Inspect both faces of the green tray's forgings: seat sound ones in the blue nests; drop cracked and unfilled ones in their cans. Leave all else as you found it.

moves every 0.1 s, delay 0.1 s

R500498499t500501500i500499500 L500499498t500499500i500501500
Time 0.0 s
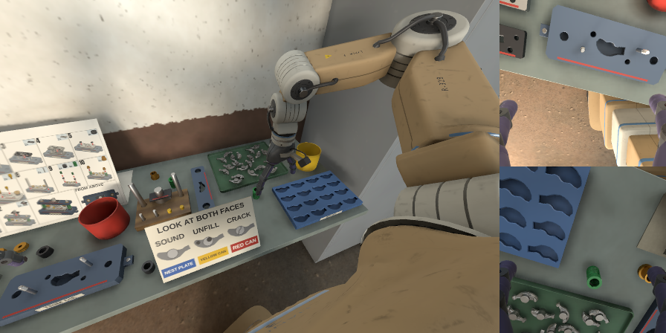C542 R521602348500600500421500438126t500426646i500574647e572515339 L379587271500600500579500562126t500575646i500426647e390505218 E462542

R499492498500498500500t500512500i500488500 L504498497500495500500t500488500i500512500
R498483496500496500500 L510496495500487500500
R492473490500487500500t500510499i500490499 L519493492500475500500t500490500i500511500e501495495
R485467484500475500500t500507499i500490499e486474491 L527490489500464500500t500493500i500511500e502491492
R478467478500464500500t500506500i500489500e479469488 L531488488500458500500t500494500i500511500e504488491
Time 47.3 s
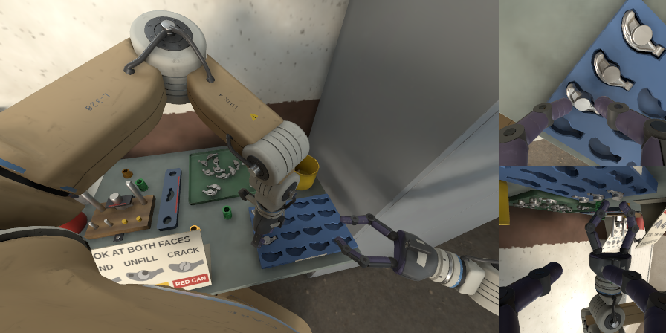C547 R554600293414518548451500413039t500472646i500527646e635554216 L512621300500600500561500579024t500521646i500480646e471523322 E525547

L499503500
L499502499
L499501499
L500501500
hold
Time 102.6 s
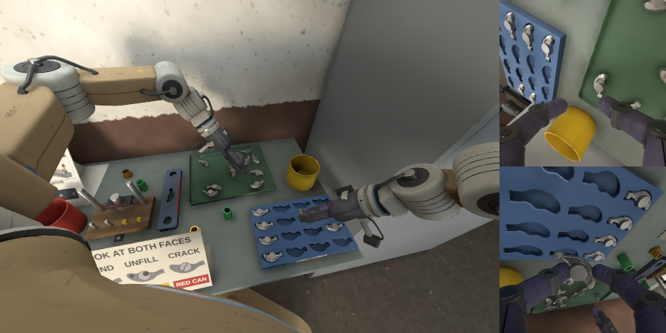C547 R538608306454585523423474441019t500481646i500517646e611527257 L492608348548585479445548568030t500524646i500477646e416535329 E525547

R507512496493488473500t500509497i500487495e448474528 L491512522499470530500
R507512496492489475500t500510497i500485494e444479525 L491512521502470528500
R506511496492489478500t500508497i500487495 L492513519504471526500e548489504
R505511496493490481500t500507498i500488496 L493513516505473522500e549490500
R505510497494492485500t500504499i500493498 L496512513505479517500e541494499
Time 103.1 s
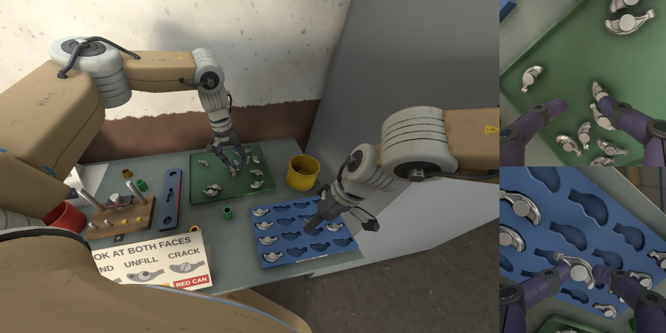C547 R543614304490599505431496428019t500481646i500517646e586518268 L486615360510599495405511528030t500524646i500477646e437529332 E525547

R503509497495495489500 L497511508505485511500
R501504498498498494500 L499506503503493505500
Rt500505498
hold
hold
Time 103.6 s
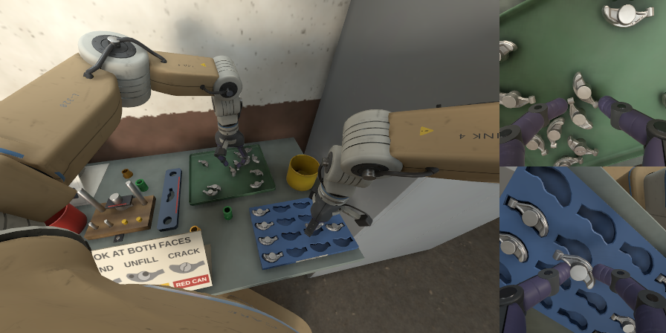C547 R544617304500600500434500425020t500481646i500517647e578518270 L484618363500600500401500514030t500524646i500477646e444529332 E525547

hold
R503503499500499501500 L500507498500499500500
R505507498500498500500 L499514498500497500500
R505511498500498500500 L500517498
R502511498 L500513498
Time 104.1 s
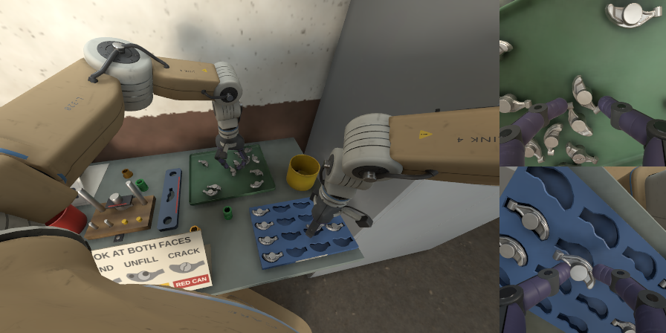C547 R545620304500600500436500423020t500481646i500517647e578520271 L484623363500600500401500512030t500524646i500477646e444533332 E525547

R501510499 L500509499
R500507499t500504499i500494498 L500507498t500495500i500504500
R500504499t500501500i500498500 L500504498
R500502498t500499500i500501500 L500501498t500495500
Rt500497500i500503500 Lt500495500i500504500
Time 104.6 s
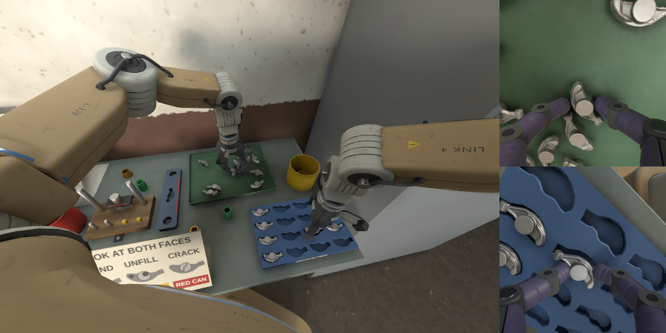C547 R545624304500600500436500423021t500480646i500518647e578523272 L484627363500600500401500512021t500519646i500481646e445535332 E525547

Rt500496500i500504500 Lt500495500
Ri500505500 Lt500499500i500499500
Rt500499500 Lt500497498i500506498
Lt500493497i500513496
Lt500490496i500517494
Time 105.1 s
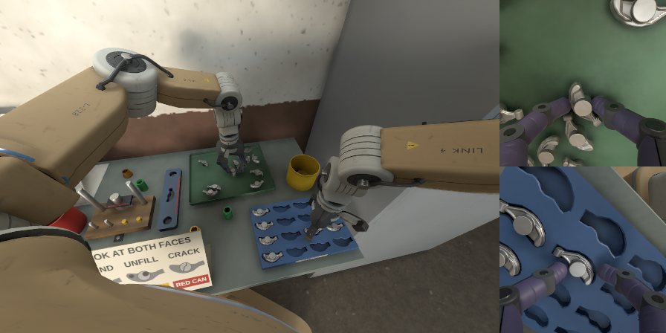C547 R545624304500600500436500423030t500476646i500523647e578523272 L484627363500600500401500512017t500516646i500482646e445535332 E525547

Li500515494
Lt500489496
hold
hold
R501491498500500501500 L500489498i500515495
R501484498501500502500 L501481497
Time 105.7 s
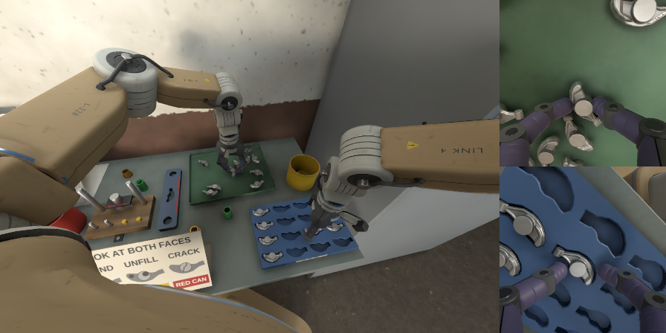C547 R545624304500600500436500423030t500476646i500523647e579522271 L484627363500600500401500512016t500516646i500483646e445535332 E525547

R504482496505499508500 L503475495499503499500
R506484493508498514500 L506474491497507497500
R509484490512497521500 L512472484495514492500
R510483488515496525500 L517471476493521487500
R510482487518495528500 L522471470493526482500
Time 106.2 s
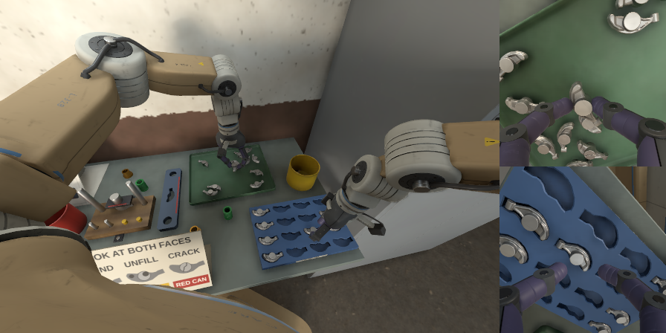C547 R547616302477596513439496421030t500476646i500523647e605521260 L488615358508600494404509526016t500516646i500483646e439528331 E525547

R510484487518496529500e569529443 L524472467493528480500e480493499
R510485488518496530500e559536438 L525474466494529478500e481496499
R510486488519496529500 L526475466496529476500e482502499
R510486489520497529500 L526477466497529474500e481506500
R510487489520498528500 L525478466499528473500
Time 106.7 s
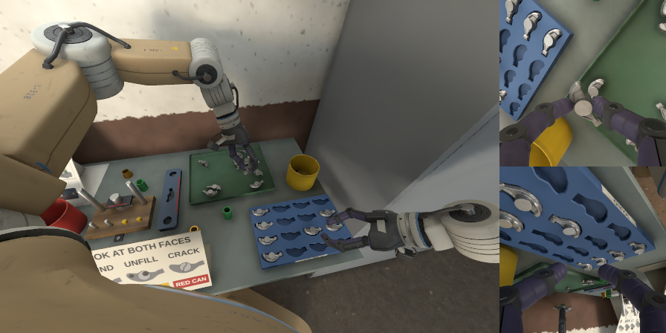C547 R550607297433565537448494415030t500476646i500523647e632538230 L501602342536590475437543565016t500516646i500483646e428527331 E525547

R509488490519498526500 L523480469501524474500
R508490491518498524500 L521483471501521475500
R506493493514499519500 L516487478501516480500
R504496494509499513500 L511491485501510486500
R501497496505499507500 L505495492501505492500
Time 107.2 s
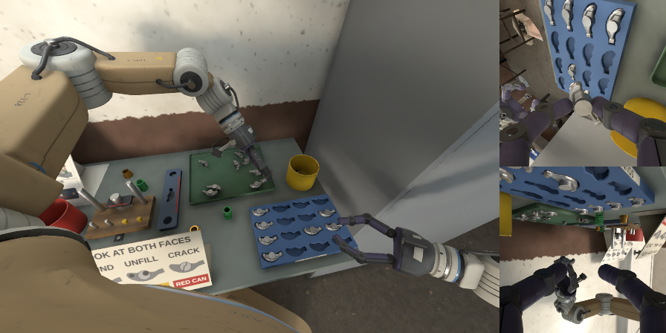C547 R554601293414520548451500413030t500476646i500523647e635553216 L513593328557571459487557581016t500516646i500483646e422532331 E525547

hold
hold
L499499499
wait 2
R499499500
R498499500 L499499500
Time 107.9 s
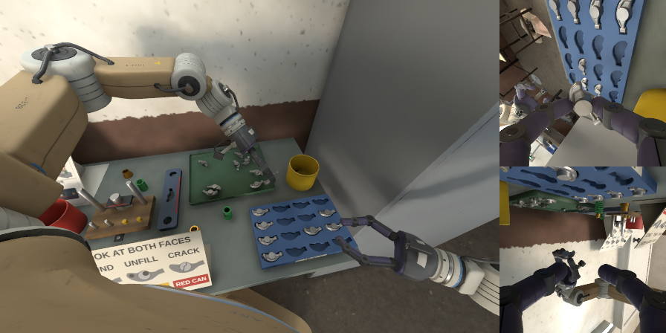C547 R555601293414517548452500413030t500476646i500523647e635554216 L513593327559569458490557581016t500516646i500483646e421533331 E525547

hold
L499499499
hold
hold
L502504498505503503500
R499498500 L505509496511507506500
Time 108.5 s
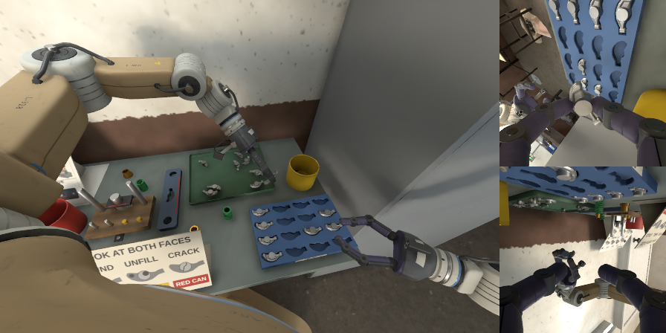C547 R554601293414517548452500412030t500476646i500523647e635554216 L514594327557571459490556583016t500516646i500483646e423532331 E525547

L510516494519512510500
L513522491524515514500
L516526490526519517500
L517529490527522519500
L517530491525522520500
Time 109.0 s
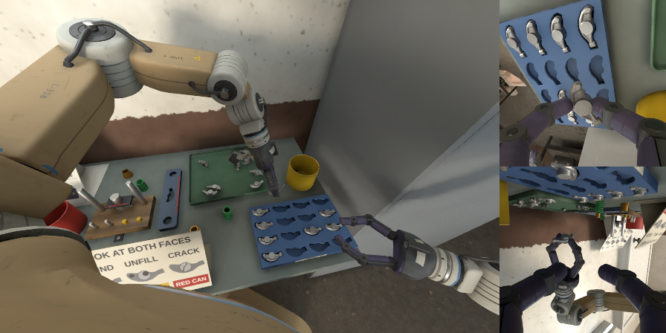C547 R554601293414517548452500412030t500476646i500523647e635554216 L520606324527594479508519598016t500516646i500483646e449523330 E525547

L515528492521521519500
L511522493516516516500e563497472
L507516495511511511500e545501476
L502508497505505506500
hold
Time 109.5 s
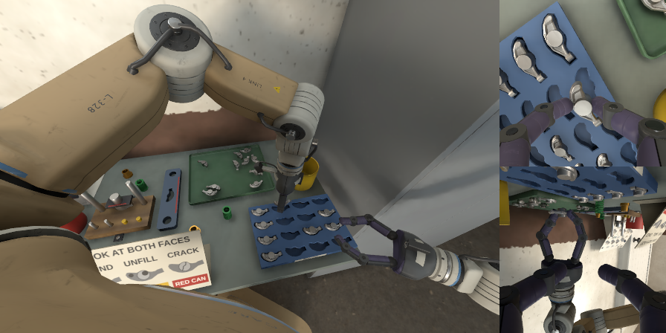C547 R554600293414517548452500412030t500476646i500523647e634554217 L524617322500600500531500595016t500516646i500483646e475521319 E525547

L498499499500500500500
hold
L499500500t500491496i500516493
L499503502
R499499499 L499507503
L499510502
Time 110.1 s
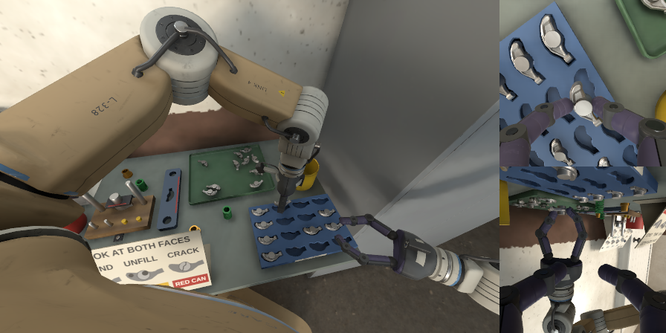C547 R554600293414517548452500412030t500476646i500523647e635554216 L524619323500600500531500595016t500516646i500484646e476523319 E525547

L499511501
L498509500
L498507499t500492497i500511496
L498504499t500497499i500504499
L499502500t500501500i500499500
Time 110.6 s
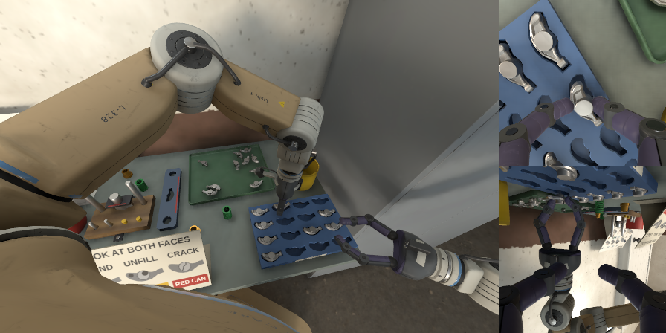C547 R554600293414517548452500412030t500476646i500523647e635554216 L524624323500600500531500595016t500516646i500483646e477526320 E525547

Lt500503500i500497500
Lt500505500i500496500
hold
L498499499t500503500
L498498499t500502500i500498500
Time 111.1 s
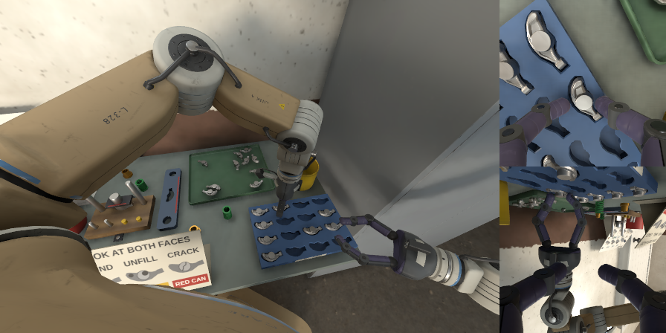C547 R554600293414517548452500412030t500476646i500523647e635554216 L525624323500600500531500595026t500522646i500479646e477527320 E525547

L498491499
L496483502
L489480512
L480482524
L470486536
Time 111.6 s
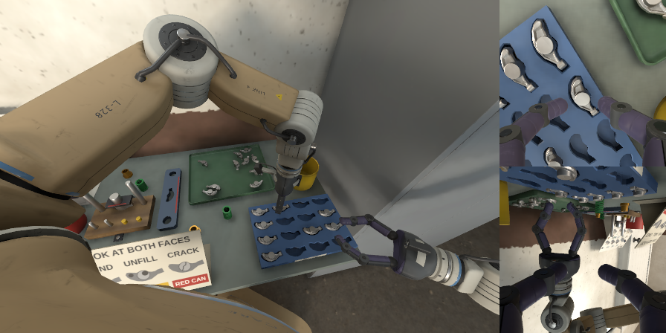C547 R554600293414517548452500412030t500476646i500523647e635554217 L522618327500600500531500595029t500523646i500477646e472522322 E525547

L463489545
L461492549
L461495550
L460498550e479509510
L460500550501500500500e482516510
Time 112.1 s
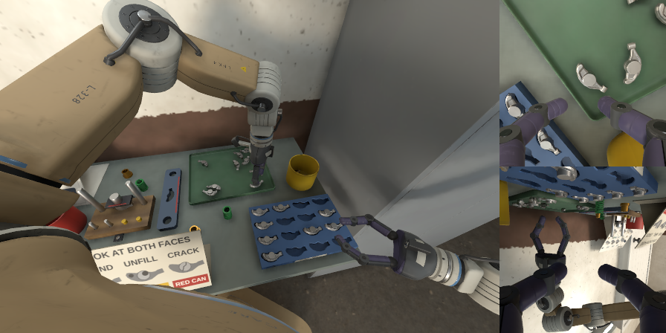C547 R554600293414517548452500412030t500476646i500523647e635554216 L504614351500600499531501595029t500523646i500477646e458521327 E525547

L462503546e489520508
L466505541
L474507531
L485507519
L492505508e506514501
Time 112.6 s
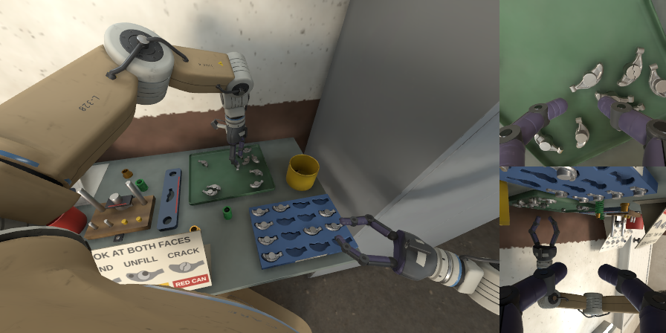C547 R554601293414517548452500413030t500476646i500523647e635554216 L487617371500600499531501595029t500523646i500477646e455529330 E525547

Le504509500
hold
hold
hold
hold
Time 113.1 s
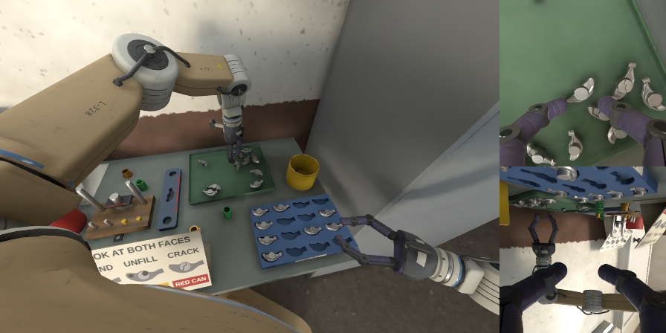C547 R554600293414517548452500412030t500476646i500523647e635554216 L486618373500600500531500595029t500523646i500477646e455530330 E525547

L498507499
L498514499
L498517499
L499514498
L499510498
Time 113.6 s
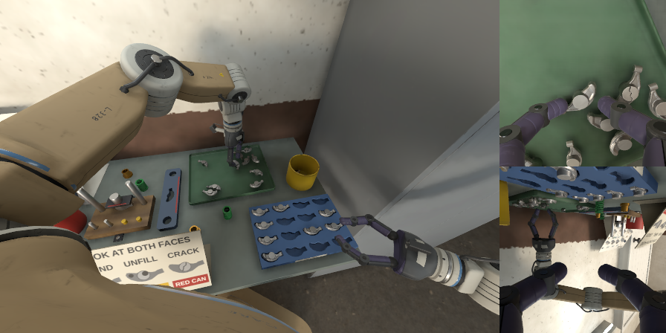C547 R554600293414517548452500412030t500476646i500523647e635554216 L486625373500600500531500595029t500523646i500477646e456535330 E525547

L499507498t500496500i500504500
L499504499
L498502498t500496500i500504500
L498500498t500496500i500504500
Lt500501500i500504500
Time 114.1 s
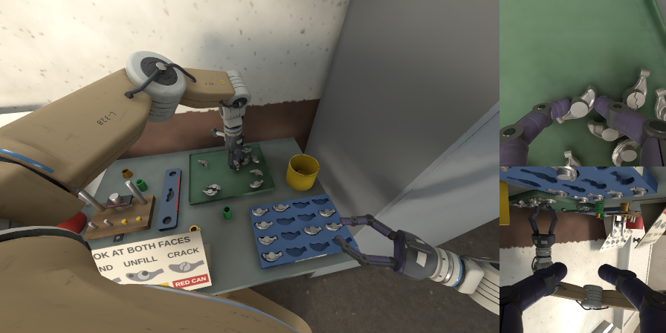C547 R554600293414517548452500412030t500476646i500523647e635554216 L486627373500600500531500595021t500519646i500481646e456536330 E525547

Lt500499499i500503499
Lt500494498i500509497
Lt500489496i500513495
Lt500489496i500514494
Lt500489496i500515494
L498498497t500490497
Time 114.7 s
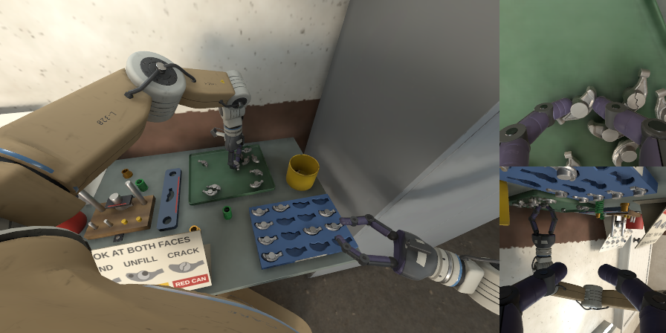C547 R554600293414517548452500412030t500476646i500523647e635554216 L486627373500600500531500595018t500518645i500483646e456536330 E525547

hold
hold
hold
R492497504493501506500t500501500i500499500 L499490499
R483495510486501512500 L499481498500501499500
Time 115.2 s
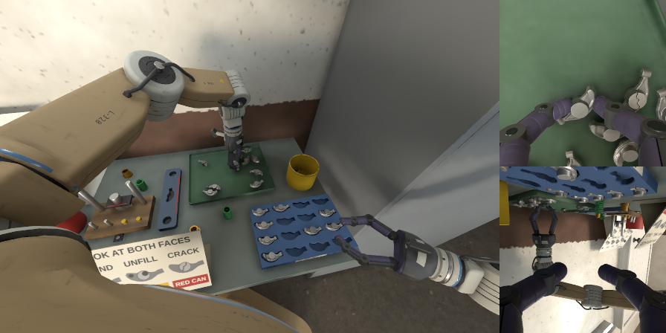C547 R553600294414516547451496413030t500477646i500523647e635555217 L486626373500600500531500595018t500517646i500483646e456535330 E525547

R471492518476501520500t500501500e489513529 L500476494499503496500
R465490522470501524500 L501477488497506492500
R470492519475501520500 L504477480494512485500
R481495511485500512500 L508477472492518479500
R487496506491500508500 L511478467493521473500
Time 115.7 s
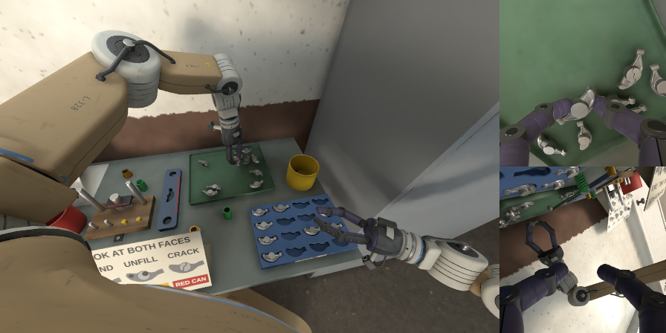C547 R540597302410506544460448424028t500477646i500522647e629562229 L489615365518598492545499589018t500517646i500483646e440528332 E525547

R488496505492500507500 L513479464494523469500
R489497506491500507500 L513482462496522468500
R489497507491500506500 L513483463498521467500
R489497506491499506500 L514484462500520465500
R490496506492499506500 L515485462501519464500
